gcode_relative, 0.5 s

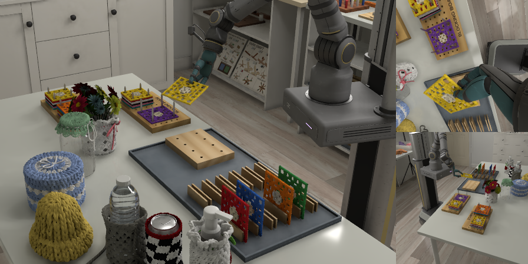R 497 -67 178, 71 61 -36, -26 -25 -93, 2, tips 12 31 105, 19 45 106, 3 46 106. Base. Camera 910 1499 828, -24 -86 -45, -97 26 1

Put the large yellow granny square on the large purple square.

G91 G1 X36.7 Y-107.9 Z-54.8 A8.5 B-11.2 C-16.8 S0.0
